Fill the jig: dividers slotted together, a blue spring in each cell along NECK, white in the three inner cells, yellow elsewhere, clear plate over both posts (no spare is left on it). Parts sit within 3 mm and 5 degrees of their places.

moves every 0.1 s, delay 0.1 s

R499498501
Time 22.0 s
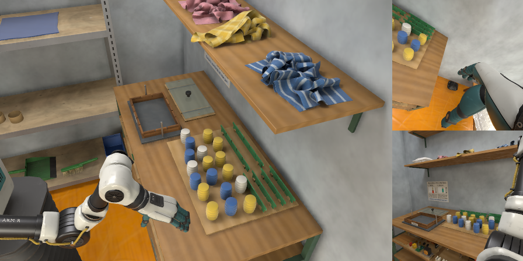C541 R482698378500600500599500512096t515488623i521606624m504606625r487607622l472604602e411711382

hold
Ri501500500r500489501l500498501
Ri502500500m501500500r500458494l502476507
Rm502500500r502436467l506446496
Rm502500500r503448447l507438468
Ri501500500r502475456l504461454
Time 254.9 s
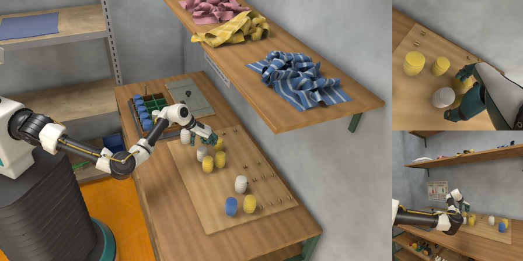C541 R510751518500600500600500510077t515501625i524592626m506592625r490541566l479539560e431725458

R499525499m500495500
R499521500t500503500i500496500m500495500
R499515500t500503500m500495500
R499511500t500503500i500496500m500495500
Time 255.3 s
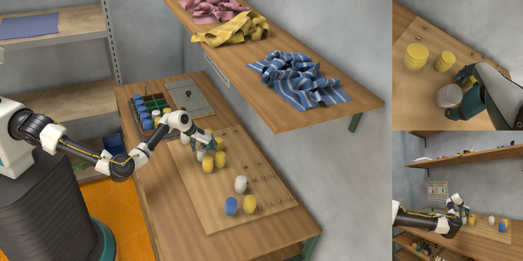C541 R510760518500600500600500510066t515505625i524587626m506586625r490541566l479539560e429728458

R498505499t500503500i500496500m500495500
Rt500504500i500496500m500495500
Ri500496500m500495500
R499498500t500504500i500496500m500495500
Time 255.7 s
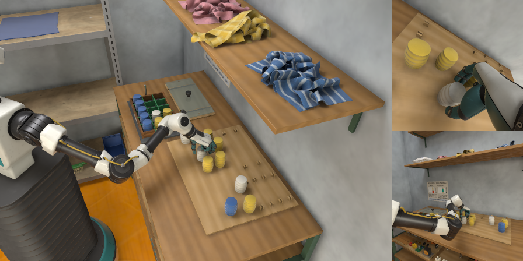C541 R510763518500600500600500510057t515509625i524582626m506579625r490541566l479539560e428730458

Rt500504500i500495500m500495500
Rt500504500i500495500m500495500
Rt500504500i500495500m500495500
Rt500499500i500494500m500499500
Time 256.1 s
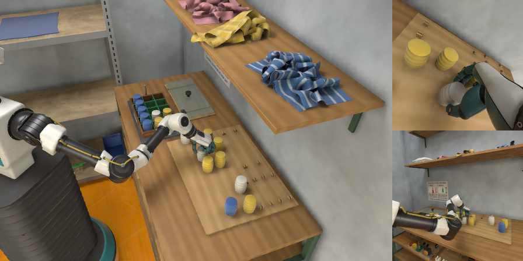C541 R510763518500600500600500510048t515513625i524577626m506574625r490541566l479539560e428730458

Ri500494500m500501500
Rt500501500i500499500m500499500
Rt501509499i500498499m500496499r500500499l500500499
Rt501515498i500496498m500493498r500500497l500500497
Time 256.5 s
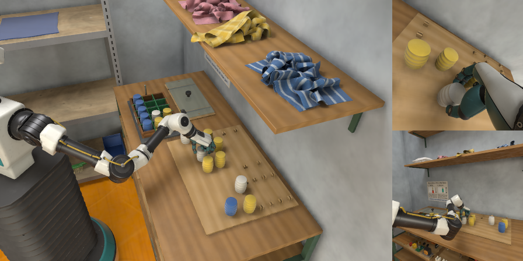C541 R510763518500600500600500510048t515511625i524574626m506573625r490541566l479539560e428730458

Rt501517498i499493499m500493498
Rr500500497
Ri499491499m500492498r500500497l501501498
Rl501501498
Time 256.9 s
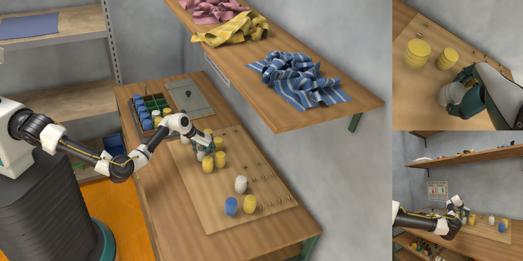C541 R510763518500600500600500510044t515514624i524574626m506573625r490541563l479539557e428730458

Rr500500497l501501498
Rt501516498r500500497l500500498
hold
Rr500501497l500500498
R499496499
R499489499
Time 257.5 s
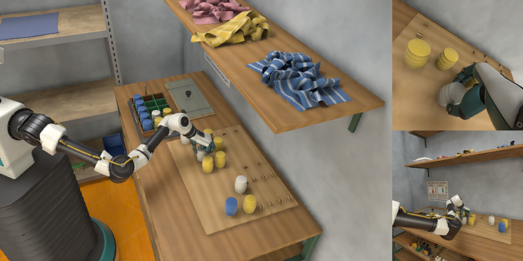C541 R510763518500600500600500510044t515514624i524573626m507572625r490541559l479540553e428730458

R498479500r500501498l500501499
R497469502
R493463505
R485462517500496500500
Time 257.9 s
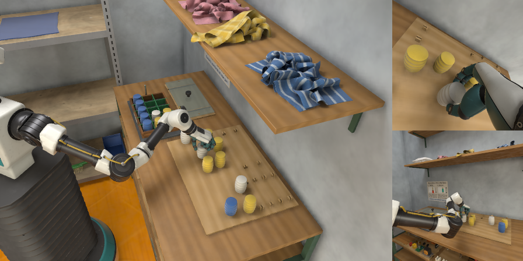C541 R510758518500600500600500510044t515514624i524573626m507572625r490542557l478541552e429727458

R475465529500491500500
R468474539500487501500
R464483544500484500500
R462491546500481500500
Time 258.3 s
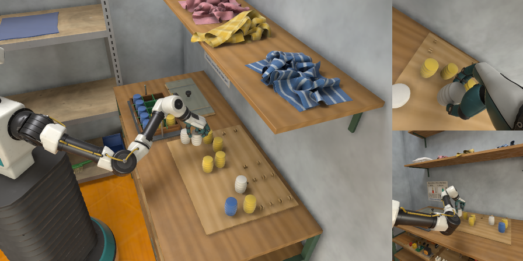C541 R501743528500600500598500520044t515514624i524573626m507572625r490542556l478541552e430728465

R462493546500480500500
R463494545500481500500
R463494546500481500500
R462494546500480500500
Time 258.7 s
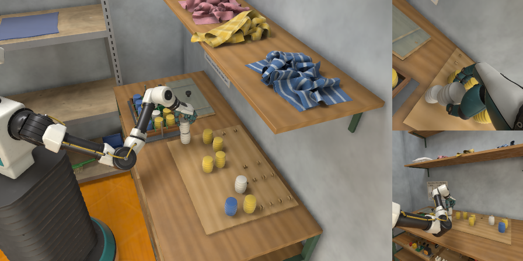C541 R486741546500600500589500545044t515514624i524573626m507572625r490542556l478541552e425736480

R462493546500480500500
R462494545500480500500
R463494545500481501500
R463494545500481501500
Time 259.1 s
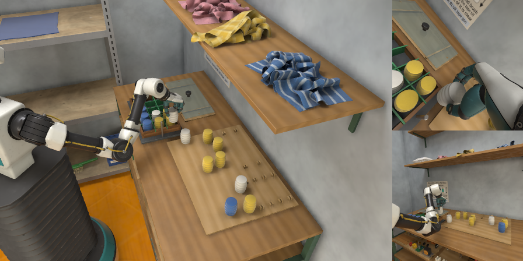C541 R471739565500600500574500567044t515514624i524573626m507572625r490542556l478541552e417741497

R462494545500481500500
R462495545500481500500
R463497545501483500500
R466501541501487500500
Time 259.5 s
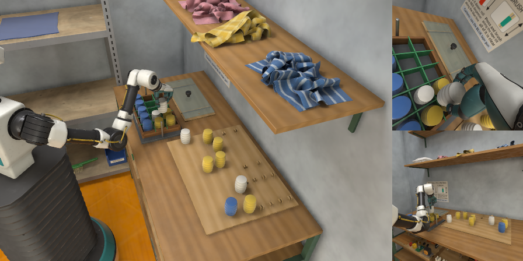C541 R457738582500600499554501584044t515514624i524573626m507572625r490542556l478541552e407740514

R470507535501492500500
R478513525500496500500
R485516517
R492517508
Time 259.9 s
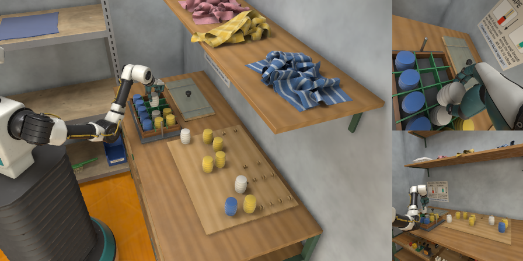C541 R445741597499600500542500591044t515514624i524573626m507572625r490542556l478541552e397739525

R495514503
R498508500
R498502500
hold
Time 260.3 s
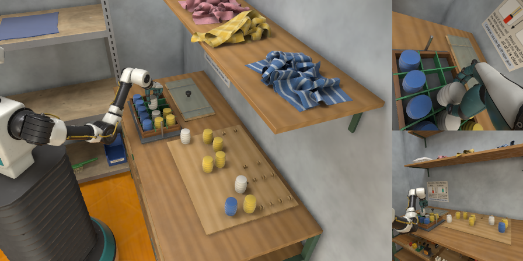C541 R443747599499600500542500591044t515514624i524573626m507572625r490542556l478541552e394742525

hold
hold
R499502500501500499500
R499507500
R498514500501500499500
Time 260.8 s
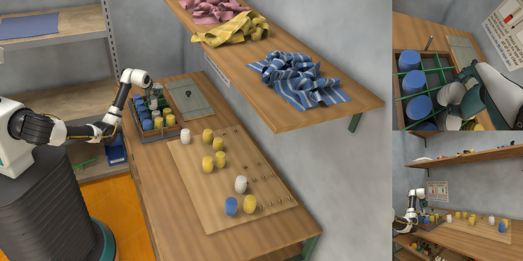C541 R443748599500600501542500591044t515514624i524573626m507572625r490542556l478541552e394742524

R498517499
R498520499
R499519499
R499517500
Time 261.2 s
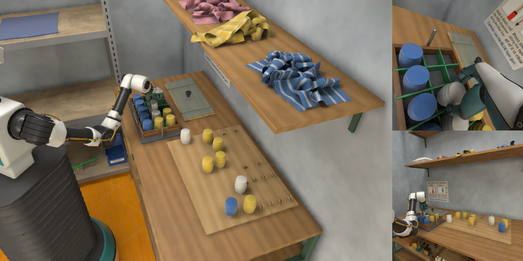C541 R443756599501600501542499591044t515514624i524573626m507572625r490542556l478541552e392746522

R499512500
R498508499
R498505499
hold
